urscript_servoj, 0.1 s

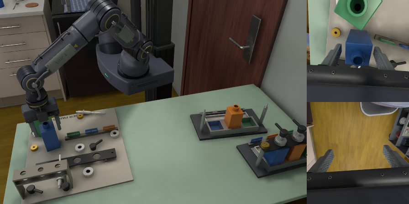R joints 20 -22 18 115 -13 86 -2, 252 -279 305, 0 0 -100, 0 100 0, 110. L joints 22 37 4 77 -25 61 82, 524 404 95, 0 0 -100, -100 1 0, 71. Torso joints 531. Base. Camera 510 1196 775, -37 -69 -62, -88 47 1
servoj([0.3533, -0.3906, 0.3173, 1.9986, -0.2303, 1.4975, -0.0425]) # right
rq_move(0) # right
servoj([0.3817, 0.6529, 0.0701, 1.3409, -0.4334, 1.0691, 1.4283]) # left
rq_move(91) # left
set_torso([0.531])
set_base([0.000, 0.000, 0.0000])

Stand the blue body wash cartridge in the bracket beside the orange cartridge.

rq_move(147) # left
set_base([0.000, 0.000, -0.0002])
